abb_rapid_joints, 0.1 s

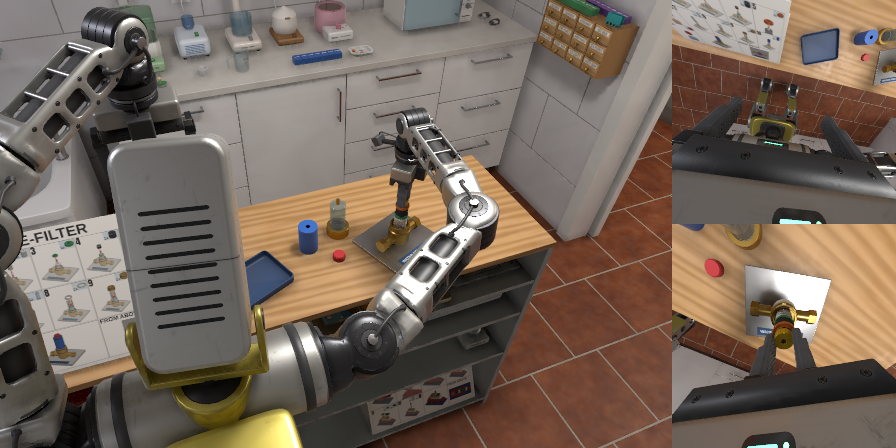R joints 115 64 -114 64 100 -94 -46, 474 -509 152, 0 0 -100, 71 -71 0, 24. L joints 161 0 -125 58 -16 110 -132, 341 13 464, 0 0 -100, 0 -100 0, 110. Torso joints 406. Base. Camera -332 -29 931, 68 -26 -68, -35 -94 1
T_ROB_R: MoveAbsJ [115.3,63.8,-113.5,64.2,100.0,-94.0,-46.4], vmax, fine, tool0;
T_ROB_R: g_MoveTo 23.7;
T_ROB_L: MoveAbsJ [160.8,-0.3,-125.1,57.9,-16.4,109.7,-132.3], vmax, fine, tool0;
T_ROB_L: g_MoveTo 110.0;
Set_torso [406.0];
Set_base [0.0,0.0,0.0];

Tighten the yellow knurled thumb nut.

T_ROB_R: MoveAbsJ [114.5,63.6,-112.5,63.7,99.5,-94.3,-17.5], vmax, fine, tool0;
T_ROB_R: g_MoveTo 17.6;
T_ROB_L: MoveAbsJ [160.7,-0.3,-125.2,57.8,-16.5,109.7,-132.4], vmax, fine, tool0;
Set_base [-0.1,0.0,0.0];
